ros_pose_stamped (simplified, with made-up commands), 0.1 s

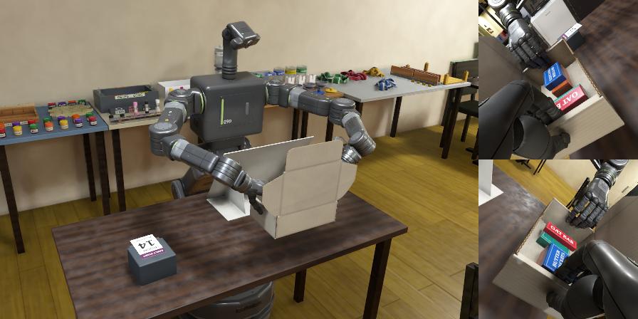R 587 -167 182, 0 20 -98, 1 98 20, 5, tips 15 36 124, 21 56 126, 5 57 125, -12 58 122, -28 60 109. L 587 68 183, 0 -21 -98, -2 98 -21, 5, tips 15 -36 124, 21 -55 125, 4 -56 126, -12 -58 122, -27 -60 109. Base. Camera 1605 -837 885, -80 45 -40, 48 88 3
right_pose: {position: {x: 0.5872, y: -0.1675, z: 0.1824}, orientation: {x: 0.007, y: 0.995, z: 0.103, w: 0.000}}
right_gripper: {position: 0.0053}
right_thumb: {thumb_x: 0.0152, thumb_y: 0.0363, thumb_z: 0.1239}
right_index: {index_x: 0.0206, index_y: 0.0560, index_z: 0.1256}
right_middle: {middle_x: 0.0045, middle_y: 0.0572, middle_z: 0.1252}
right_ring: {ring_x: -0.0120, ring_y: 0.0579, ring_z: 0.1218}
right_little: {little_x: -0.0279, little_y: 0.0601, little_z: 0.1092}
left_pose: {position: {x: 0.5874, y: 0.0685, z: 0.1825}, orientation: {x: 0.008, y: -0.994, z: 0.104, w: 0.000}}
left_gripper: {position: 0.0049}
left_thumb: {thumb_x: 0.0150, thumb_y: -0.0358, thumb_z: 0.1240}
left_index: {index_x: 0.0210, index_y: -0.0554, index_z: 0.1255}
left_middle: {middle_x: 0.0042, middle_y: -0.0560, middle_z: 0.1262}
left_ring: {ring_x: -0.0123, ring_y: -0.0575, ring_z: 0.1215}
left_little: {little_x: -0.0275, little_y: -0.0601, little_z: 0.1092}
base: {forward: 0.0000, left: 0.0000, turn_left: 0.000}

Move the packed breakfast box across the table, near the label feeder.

right_pose: {position: {x: 0.5872, y: -0.1683, z: 0.1826}, orientation: {x: 0.009, y: 0.995, z: 0.103, w: 0.001}}
right_gripper: {position: 0.0000}
right_thumb: {thumb_x: 0.0162, thumb_y: 0.0503, thumb_z: 0.1192}
right_index: {index_x: 0.0207, index_y: 0.0466, index_z: 0.1218}
right_middle: {middle_x: 0.0039, middle_y: 0.0536, middle_z: 0.1234}
right_ring: {ring_x: -0.0124, ring_y: 0.0561, ring_z: 0.1213}
right_little: {little_x: -0.0275, little_y: 0.0580, little_z: 0.1086}
left_pose: {position: {x: 0.5874, y: 0.0685, z: 0.1828}, orientation: {x: 0.010, y: -0.994, z: 0.105, w: 0.001}}
left_gripper: {position: 0.0000}
left_thumb: {thumb_x: 0.0166, thumb_y: -0.0513, thumb_z: 0.1186}
left_index: {index_x: 0.0203, index_y: -0.0462, index_z: 0.1219}
left_middle: {middle_x: 0.0045, middle_y: -0.0501, middle_z: 0.1238}
left_ring: {ring_x: -0.0121, ring_y: -0.0551, ring_z: 0.1205}
left_little: {little_x: -0.0267, little_y: -0.0586, little_z: 0.1084}
base: {forward: -0.0203, left: -0.0351, turn_left: 0.002}
